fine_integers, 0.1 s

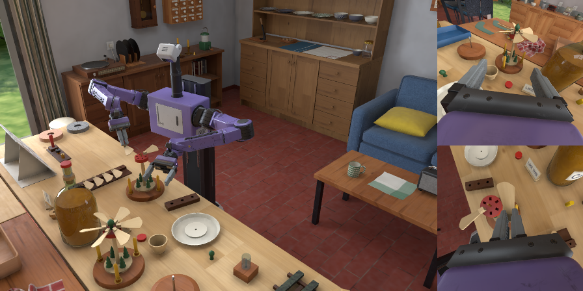R 493 36 1017, 26 55 -79, 91 -41 2, 11. L 608 358 982, 93 25 -27, 26 -97 0, 94. Base. Camera 1530 1361 1852, -72 -52 -47, -58 81 -1
49300,3559,101662,-22515,-14728,-7865,1115,60798,35818,98156,-23693,-3129,-17881,9400,0,0,0

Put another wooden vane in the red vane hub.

45322,8871,103040,-22897,-14096,-8061,710,60782,35837,98149,-23700,-3125,-17883,9400,-24,0,-1
